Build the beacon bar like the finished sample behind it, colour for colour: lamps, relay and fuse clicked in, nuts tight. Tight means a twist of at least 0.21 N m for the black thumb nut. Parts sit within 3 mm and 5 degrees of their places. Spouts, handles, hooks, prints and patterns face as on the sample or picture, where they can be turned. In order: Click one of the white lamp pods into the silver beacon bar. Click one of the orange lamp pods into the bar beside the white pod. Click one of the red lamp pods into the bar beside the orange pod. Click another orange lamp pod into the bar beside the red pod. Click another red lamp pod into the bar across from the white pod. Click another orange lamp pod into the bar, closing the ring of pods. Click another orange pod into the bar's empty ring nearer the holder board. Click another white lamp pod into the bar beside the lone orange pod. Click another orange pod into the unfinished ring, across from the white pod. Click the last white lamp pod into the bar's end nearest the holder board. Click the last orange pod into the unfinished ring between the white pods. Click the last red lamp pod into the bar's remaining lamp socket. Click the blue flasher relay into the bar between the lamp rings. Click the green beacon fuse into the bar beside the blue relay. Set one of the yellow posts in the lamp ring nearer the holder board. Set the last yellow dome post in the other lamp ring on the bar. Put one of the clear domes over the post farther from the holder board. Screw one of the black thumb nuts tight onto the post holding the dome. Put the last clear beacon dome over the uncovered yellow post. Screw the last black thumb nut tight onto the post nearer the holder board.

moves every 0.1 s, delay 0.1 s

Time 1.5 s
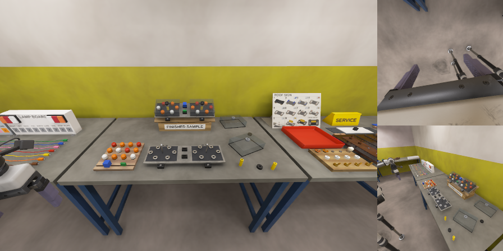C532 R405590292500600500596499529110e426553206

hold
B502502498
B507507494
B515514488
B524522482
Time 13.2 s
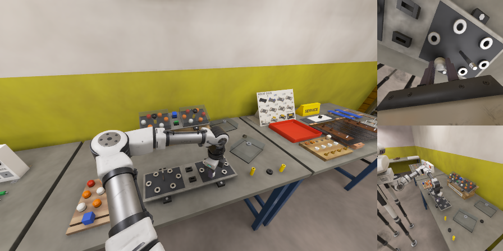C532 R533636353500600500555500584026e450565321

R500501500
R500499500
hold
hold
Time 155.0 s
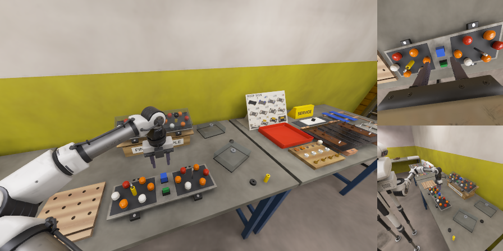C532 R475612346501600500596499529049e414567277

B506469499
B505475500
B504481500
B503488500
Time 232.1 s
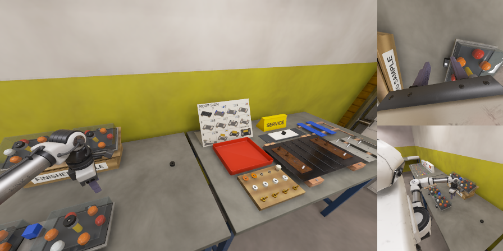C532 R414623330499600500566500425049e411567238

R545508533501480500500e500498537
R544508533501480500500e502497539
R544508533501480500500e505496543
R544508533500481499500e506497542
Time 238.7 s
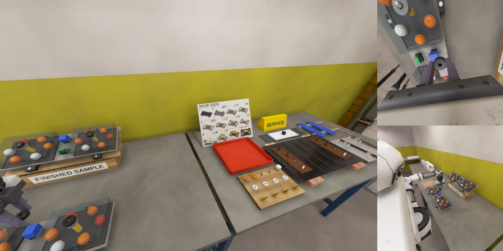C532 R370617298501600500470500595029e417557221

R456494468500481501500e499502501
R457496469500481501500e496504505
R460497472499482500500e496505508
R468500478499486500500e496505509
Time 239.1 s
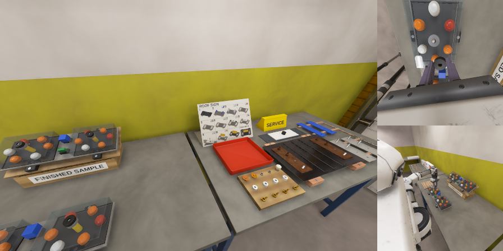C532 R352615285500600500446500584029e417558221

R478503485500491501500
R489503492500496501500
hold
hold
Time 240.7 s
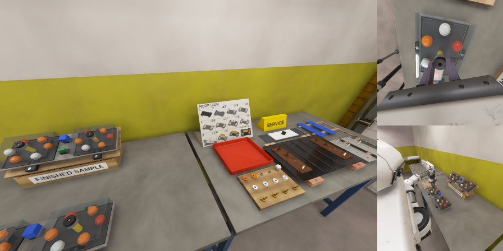C532 R345622280500600500437500578029e415564223

R500502501500542500500e499502500
R500502501500554500500
R500502501500555499500
R500502501500556499500e499507499
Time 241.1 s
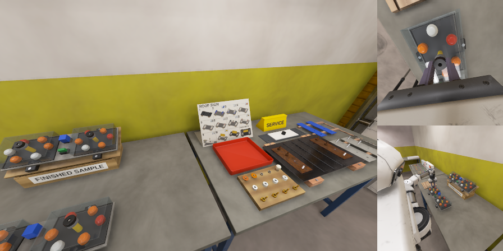C532 R345622280500600500487500599029e415564223

R500502501500556499500
R500502501500555500500
R500502501500555500500e499505499
R500502500500555500500
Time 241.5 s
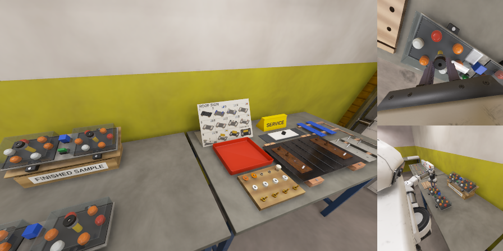C532 R345622280500600500558500581029e414567222

R500502500500556499500e499502501
R500502500499556499500
R500502500499556500500
R500502500500555500500e499507498
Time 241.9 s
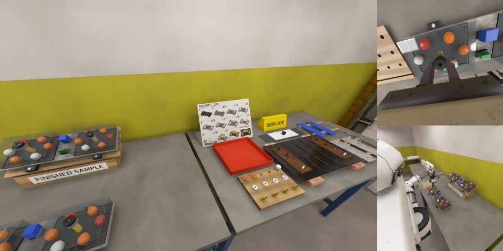C532 R345622280500600500598500518029e414568222

R500502500500555499500
R500502500500555499500e501502499
R500502500500555499500
R500502500500556499500
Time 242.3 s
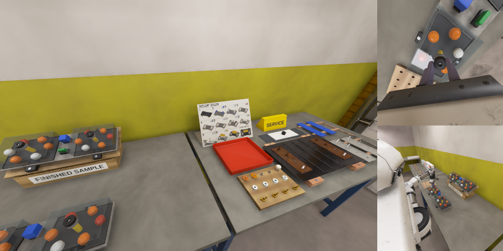C532 R344622280500600500584500446029e413570222

R500502500500556499500e500505499
R500502500500555499500
R500502500500555499500e500502500
R500502500499555499500
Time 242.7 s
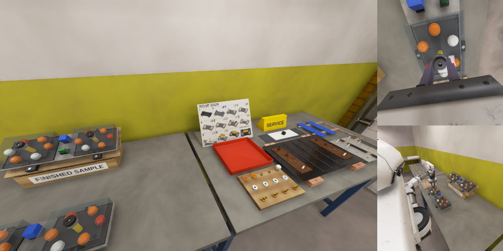C532 R344622280500600500523500403029e413572221

R500502500499552500500
R500502500500534500500
R500502500500515500500
hold
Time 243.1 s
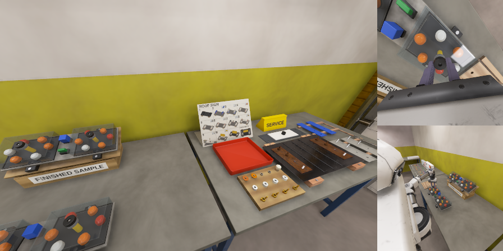C532 R345622280500600500466500406029e413574221

hold
R500500500
hold
hold
hold
R500500500500500500510
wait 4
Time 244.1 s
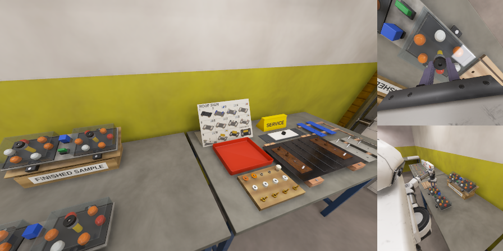C532 R345622280500600500465500406029e413574221

hold
R500500500500498500500
R500501500500481500500
R500501500500460500500e500500500
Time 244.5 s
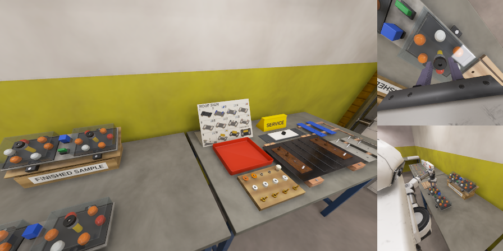C532 R345622280500600500466500406039e413574221

R500501500500446500500
R500500500500442500500e500497501
R500501500500441500500e501494501
R499500500500441500500
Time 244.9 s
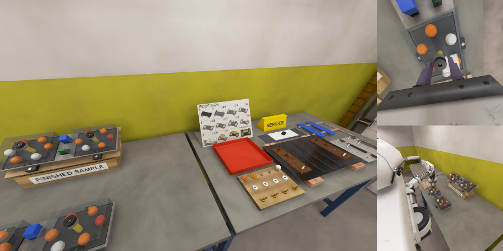C532 R345623280500600500530500404039e413574221

R500499500500441501500
R500499500500441501500e500496500
R500500500500441500500
R500500499500440500500e501495500
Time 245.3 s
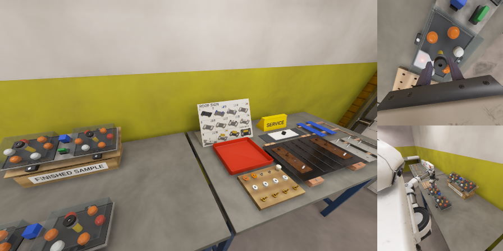C532 R345622280500600500590500456039e413572221

R500501500500441500500
R500499500500441501500e501494500
R500499500500441501500
R500499500500441500500e502494500
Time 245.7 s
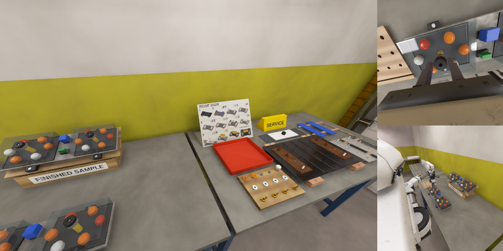C532 R344623280500600500593500536039e414571222

R500500500501441500500
R500500500500441500500
R500500500500441500500e501495501
R500500500500441500500
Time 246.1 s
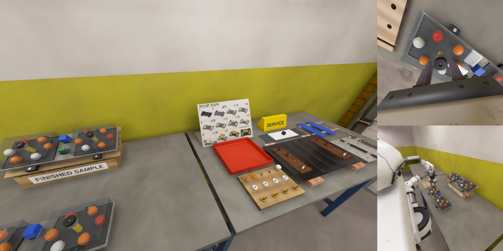C532 R344622280500600500537500593039e414569222

R500499500500441501500e502492500
R500500500500441501500
R500499500500441501500e501493501
R500500500500442500500
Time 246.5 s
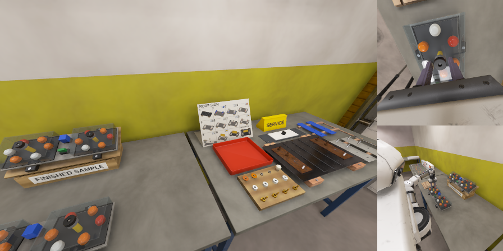C532 R344622280500600500457500590039e414566222

R500499500501459500500
hold
R500500500500496500500
R500500500500500500486
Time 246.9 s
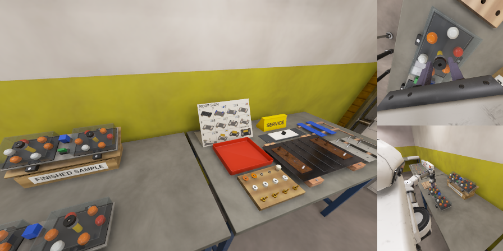C532 R344622280500600500415500553039e414566222

hold
hold
hold
hold
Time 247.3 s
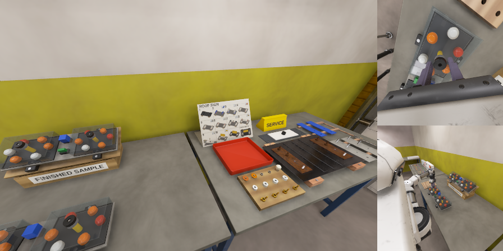C532 R344622280500600500415500553032e414566222

hold
R500500500500501500500
R500500500500518500494e500499500
R500500500500541500500
R500500500500555500500e498505500
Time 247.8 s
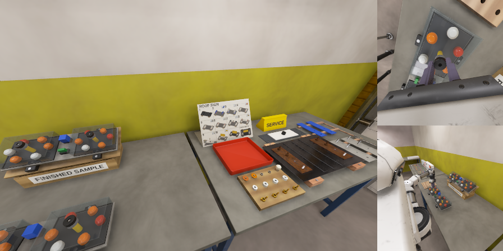C532 R344622280500600500420500560029e414566222

R500500500500559500500
R500501500499559500500e499504500
R500501500499560500500
R500501500499559499500e500503501
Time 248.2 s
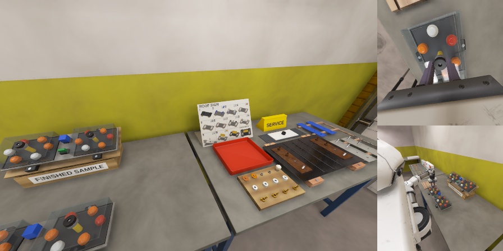C532 R344622280500600500486500599029e414568222

R500501500499559499500
R500501499499559500500e500503499
R500501499500560500500
R500501499500560500500e499504499
